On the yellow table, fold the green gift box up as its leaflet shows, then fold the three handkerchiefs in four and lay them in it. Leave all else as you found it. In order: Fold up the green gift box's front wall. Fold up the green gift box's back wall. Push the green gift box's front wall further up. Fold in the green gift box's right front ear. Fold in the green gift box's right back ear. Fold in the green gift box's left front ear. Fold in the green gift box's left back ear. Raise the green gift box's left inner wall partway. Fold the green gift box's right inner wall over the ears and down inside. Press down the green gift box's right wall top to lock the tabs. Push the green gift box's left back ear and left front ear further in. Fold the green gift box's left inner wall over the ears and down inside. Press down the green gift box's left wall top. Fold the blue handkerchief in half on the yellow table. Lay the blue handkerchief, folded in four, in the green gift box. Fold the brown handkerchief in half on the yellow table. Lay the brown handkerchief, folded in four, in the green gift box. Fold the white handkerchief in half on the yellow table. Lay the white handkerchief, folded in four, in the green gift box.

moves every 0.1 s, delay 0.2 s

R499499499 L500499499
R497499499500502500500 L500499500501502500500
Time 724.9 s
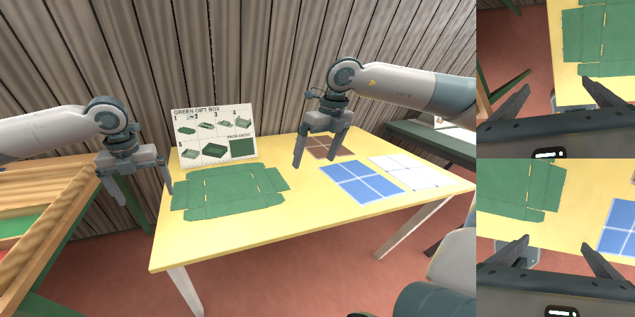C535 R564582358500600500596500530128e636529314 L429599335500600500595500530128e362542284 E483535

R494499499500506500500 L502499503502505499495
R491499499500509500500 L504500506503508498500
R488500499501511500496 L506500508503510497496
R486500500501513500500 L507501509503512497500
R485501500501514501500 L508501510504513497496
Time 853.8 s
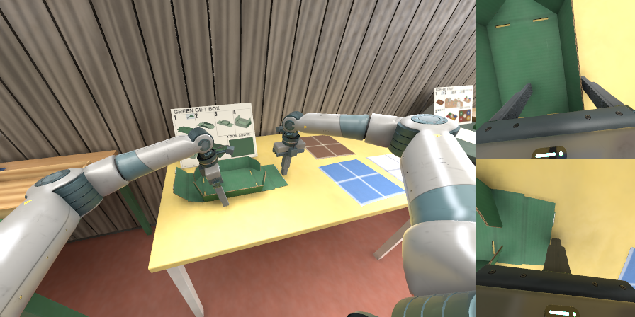C535 R556628397503600501597497524000e615547338 L485629367522597506524500403118e402571313 E483535

hold
L500509495
hold
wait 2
R499500501
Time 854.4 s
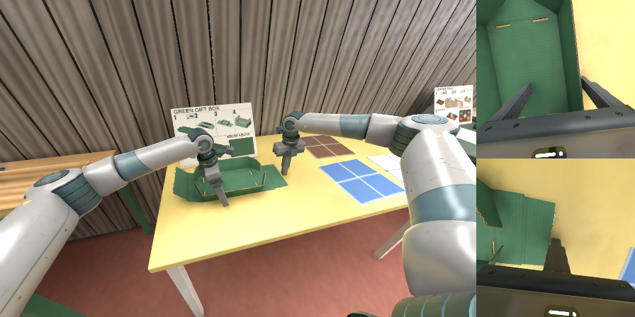C535 R556628397503600501597497524000e615547338 L485629366522597506524501403119e401571312 E483535

R499500503500501501500
R498501505
R498501505
R498502505
hold
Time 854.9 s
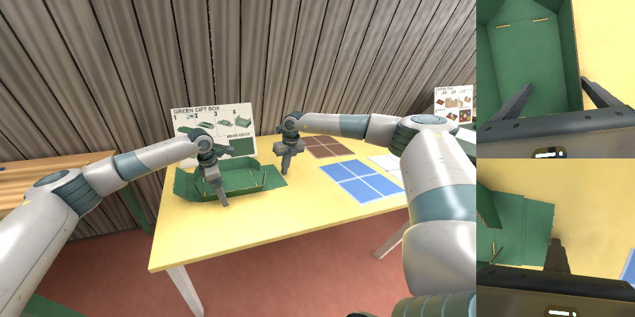C535 R556629398502600501597498523000e614548338 L485629366522597506524501403119e401571312 E483535

R499502502
hold
R499502500
hold
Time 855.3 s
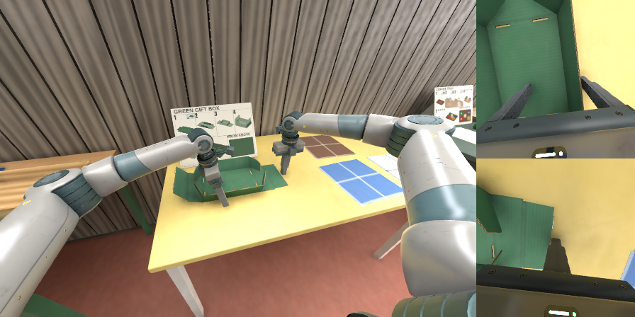C535 R556629399502600501597498523000e614548339 L485629366522597506524501403119e401571312 E483535

R499501499
R499499499
hold
hold
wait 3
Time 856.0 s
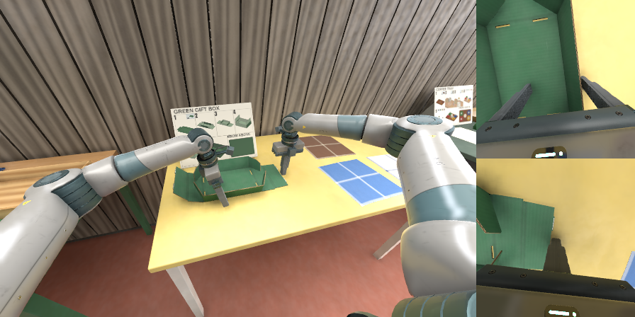C535 R556630399502600501597498523000e614548339 L485629366522597506524501403119e401571312 E483535

hold
R498499499
R497499499
R495500499
R495500499499500500500
R495500498499500501500
R495500498
hold
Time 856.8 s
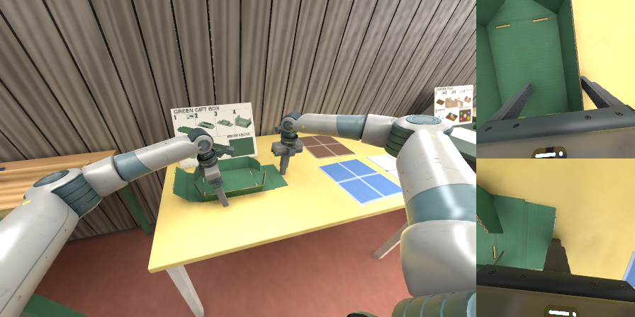C535 R555630399502600501597498523000e613548339 L485629366522597506524501403119e401571312 E483535

hold
hold
R495499498500500502500
R495497498
R495495498
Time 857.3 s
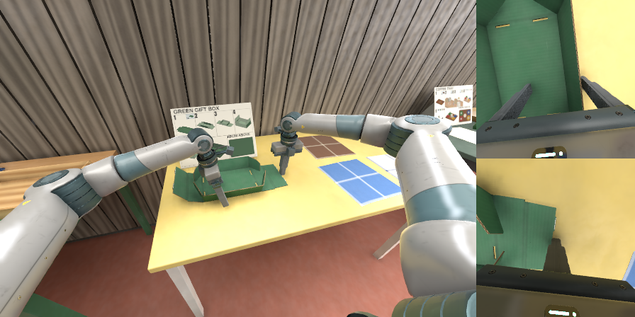C535 R555630399502600501597498523000e613548339 L484629366522597506524501403119e401571312 E483535

R495492498499499503500
R495490498
R494489498499499504500
R494489498499500504500
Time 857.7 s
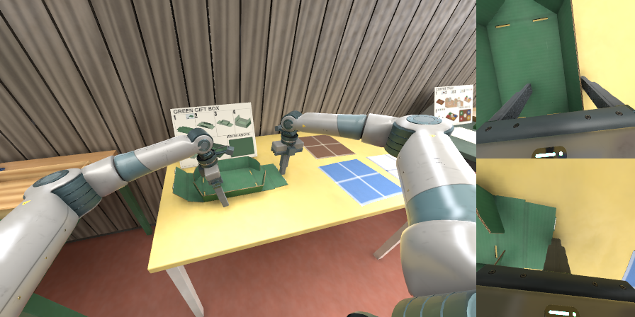C535 R554628399500600500597500523000e613548339 L484629366522597506524501403119e401571312 E483535

R494489498499500504500
R494488498499500504500
R493488498499500504500
R493488498499500505500
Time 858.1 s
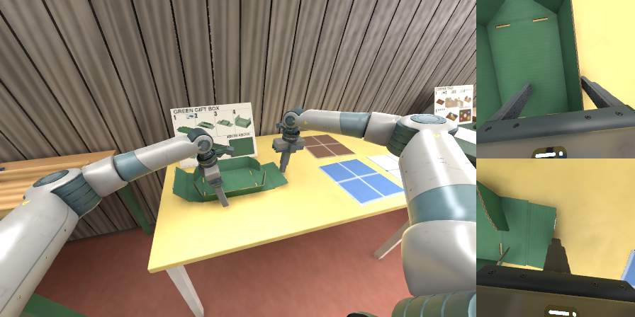C535 R554625399497600500597503523000e614547338 L484629366522597506524501403119e401571312 E483535

R493489498
R494490498499500504500
hold
hold
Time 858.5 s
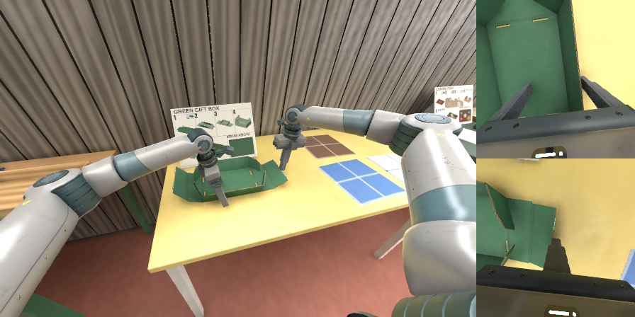C535 R553621399494600499597506523000e615547338 L484629366522597506524501403119e401571312 E483535

hold
hold
R495497498499499504500
R493494498498499506500
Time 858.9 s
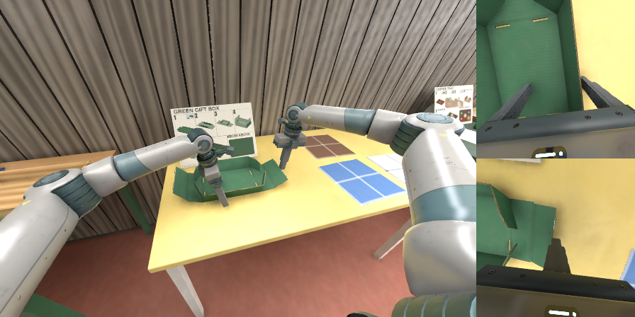C535 R553620399493600499597508523000e615546337 L484629366522597506524501403119e401571312 E483535

R491492497498499507500
R489491497498500507500
R488490496498500507500
R488491496498500507500
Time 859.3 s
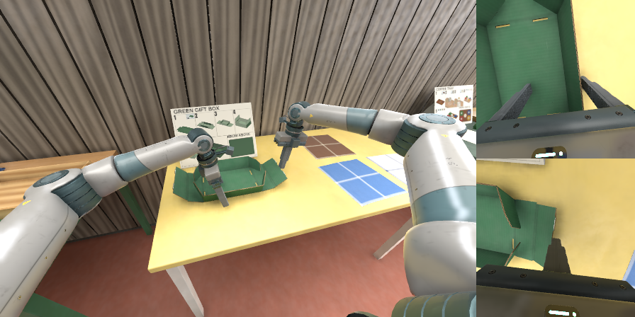C535 R551618398487599497596513523000e616547337 L484629366522597506524501403119e401571312 E483535

R494497498498500507500
R502505500498500507500
R509514502498500507500
R513519503498500507500
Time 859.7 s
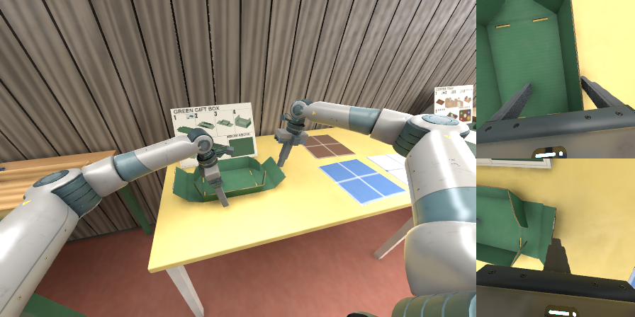C535 R550617398480598495595521523000e618548336 L485629366522597506524501403119e401571312 E483535

R514521503498500508500
R513522503498500508500
R512521502499500507500
R509518501499500505500
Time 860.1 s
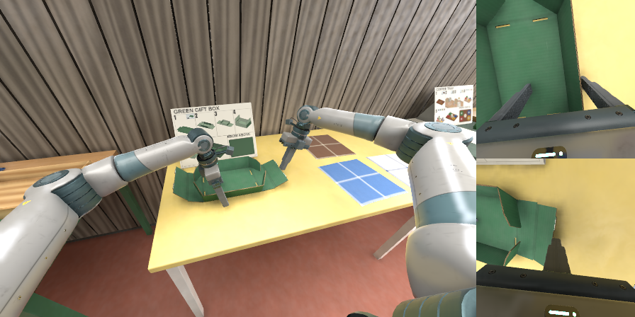C535 R554623399472596493593529522000e621552334 L485629366522597506524501403119e401571312 E483535

R505512501
R502506500
R501502500
hold
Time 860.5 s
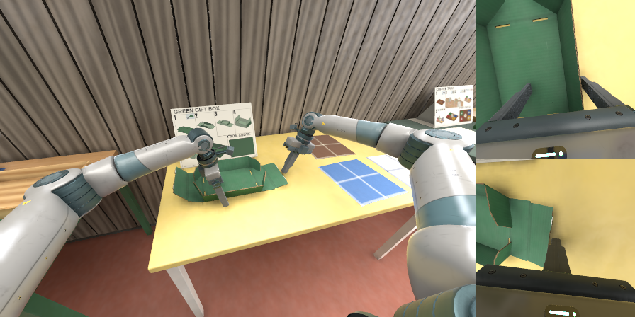C535 R557628399468594492592533522000e623555333 L485629366522597506524501403119e401571312 E483535

hold
hold
R498500499502500495500
R496501499503501491500
R493501498503501489500
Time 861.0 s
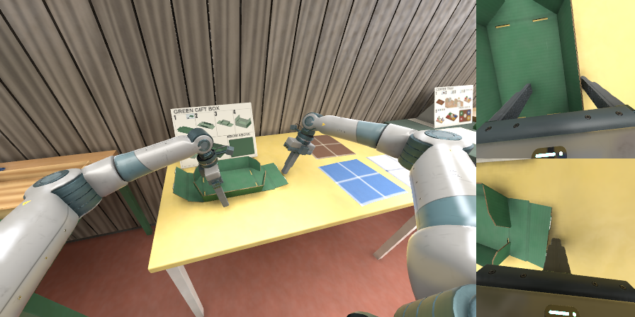C535 R557628400468594492592533522000e623555333 L485629366522597506524501403119e401571312 E483535

R493501498502500491500e489492508
R493500498502500494500
R494499498501500498500
R495496498500500502500
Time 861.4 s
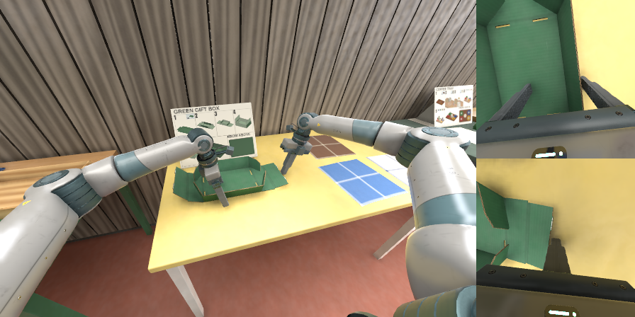C535 R555629399478597495595523523000e620553335 L485629366522597506524501403119e401571312 E483535

R495492498498500505500
R494486498498500508500
R493482498497500510500
R491478497497500511500
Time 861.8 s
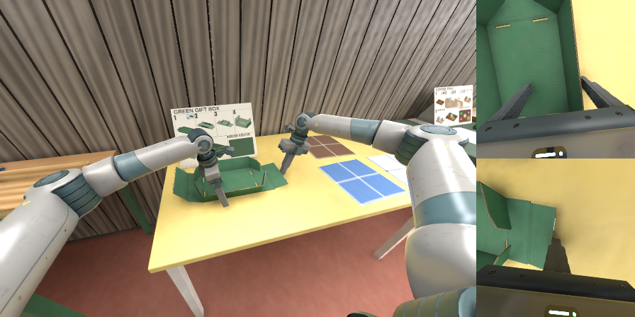C535 R554628399476597495594524522000e621553334 L484629366522597506524501403119e401571312 E483535

R489475497497500511500
R486472496498500509500
R484471495499500508500
R481471495
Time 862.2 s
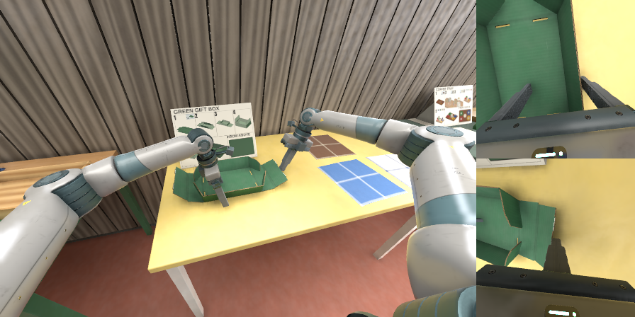C535 R552621398465593492591536521000e622553333 L484629366522597506524501403119e401571312 E483535

R478472494
R475473494e490489507
R475475493e489486507
R481483495e491490506
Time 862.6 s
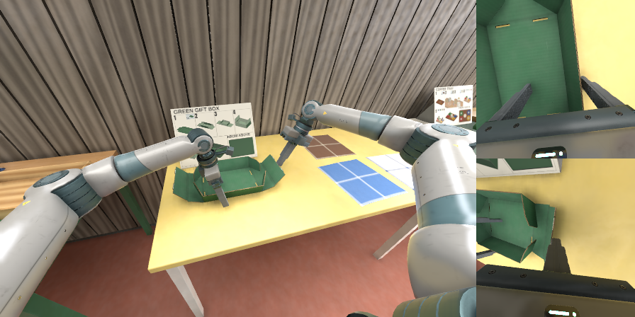C535 R546612397460591491589540521000e621550333 L484629366522597506524501403119e401571312 E483535

R488490497
hold
hold
hold
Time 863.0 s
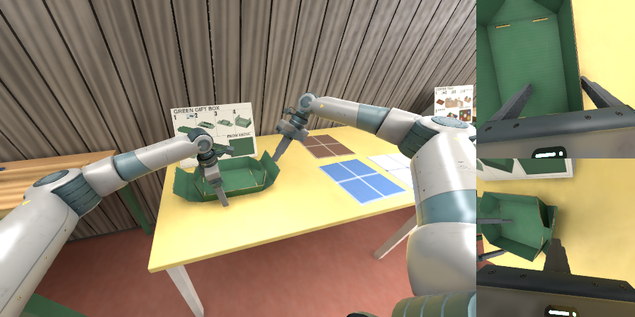C535 R541606396460591491589541521000e620547334 L485629366522597506524501403119e401571312 E483535

R492496498499499500500
R486492496499499500512
R481491495
R481492495500500500524
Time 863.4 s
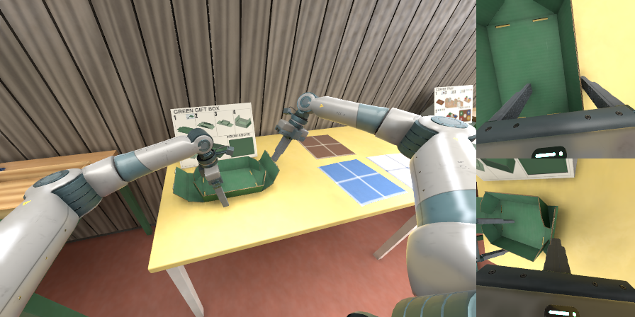C535 R540606395460591491589541521000e619547335 L484629366522597506524501403119e401571312 E483535

R482495496
R483497496500500500536
R483499496
R482501496500500500530
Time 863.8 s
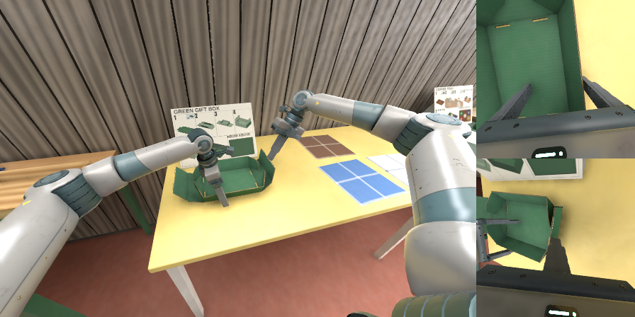C535 R534603394460591490589541521003e616546337 L485629366522597506524501403119e401571312 E483535

R483503496
R485504496500500500510
R487505496
R488505496500500500504
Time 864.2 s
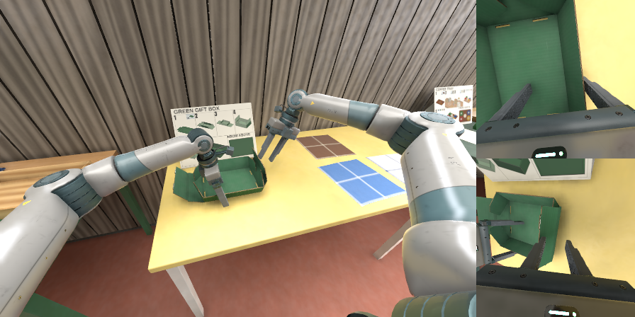C535 R529604393460591490589541521058e614546338 L485629366522597506524501403119e401571312 E483535

R488505496
R488505497
R491504498
hold
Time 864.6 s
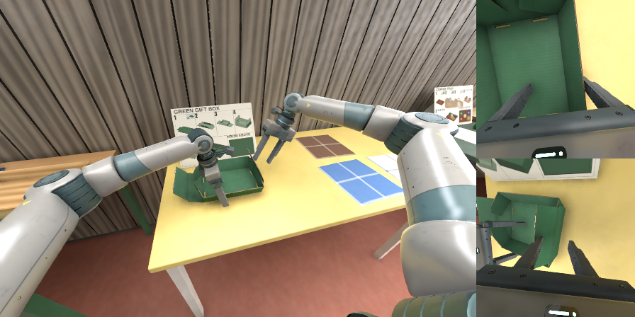C535 R525605392460591490589541521062e613547339 L485629366522597506524501403119e401571312 E483535

hold
R499501499
hold
hold
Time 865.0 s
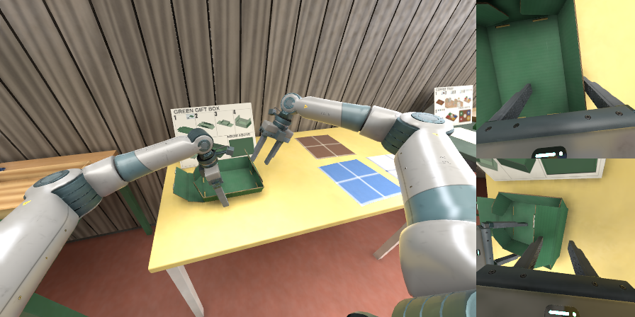C535 R524606392460591490589541521062e612547340 L485629366522597506524501403119e401571312 E483535

L500509496495500499497
L500509497
L500509497495500499496
hold
L500509497494500499497
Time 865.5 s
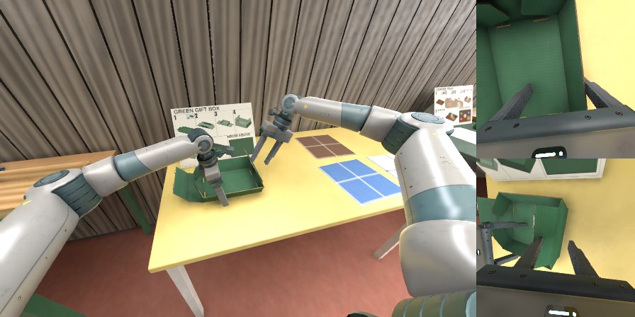C535 R524606392460591490589541521062e612547340 L484629367522597507524501403113e401571312 E483535

L500509498
L500509498495500499496
hold
L500509498495501499497
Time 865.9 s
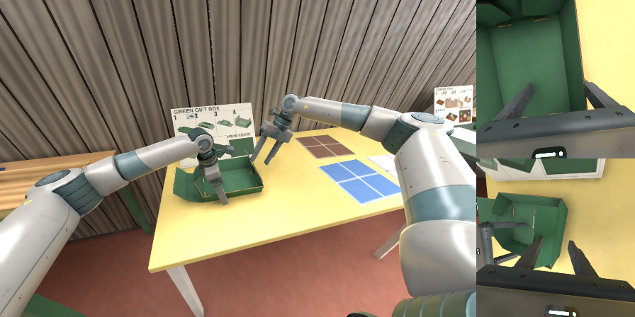C535 R524606392460591490589541521062e612547340 L484629368522597506524501403107e402571313 E483535

hold
L500509498495501499496
hold
L500510498495500498497
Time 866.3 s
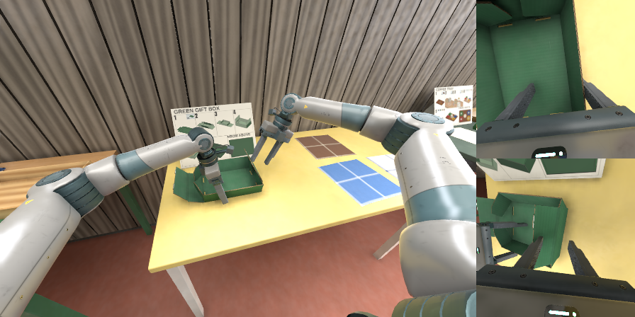C535 R524606392460591490589541521062e612547340 L484629368522597506524500403101e402571313 E483535

L500509499
L500509498495500498496
L500509499
L500509498495501499496
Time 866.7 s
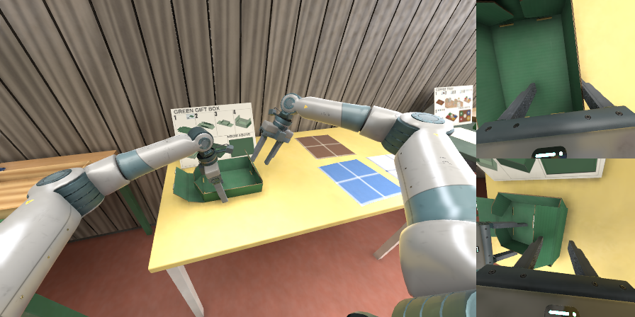C535 R524606392460591490589541521062e612547340 L484629369522597506524500403094e403571313 E483535

L500510499
L500510498495500499497
L500509499
hold
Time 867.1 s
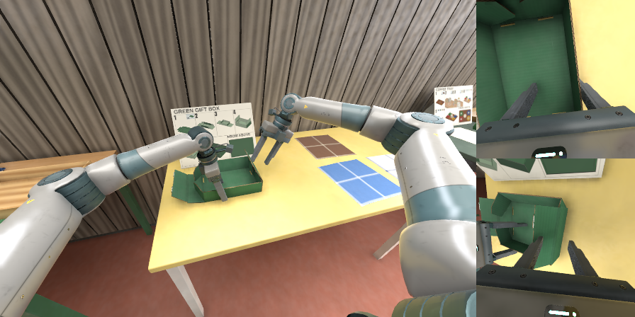C535 R524606392460591490589541521062e612547340 L484629370522597505524500403089e403571313 E483535

hold
hold
hold
R494504498
R489508497
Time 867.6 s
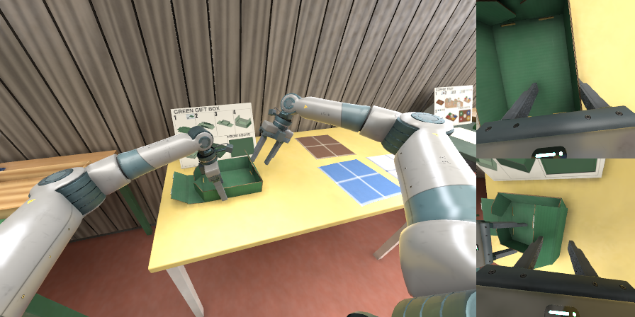C535 R524606392460591490589541521062e612547340 L484629370522597505524500403088e403571313 E483535

R487511497
R488511497500500500496
R489511497500500499500e490500506
R489511497500500497494
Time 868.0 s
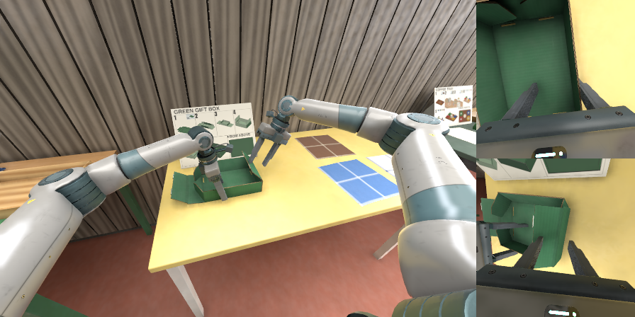C535 R521609391460591490589541521061e611548341 L484629370522597505524500403088e403571313 E483535

R488510497501499494500
R489509497502499491500 L500510498
R489508498503500488500
R490508498504500486500 L500509498
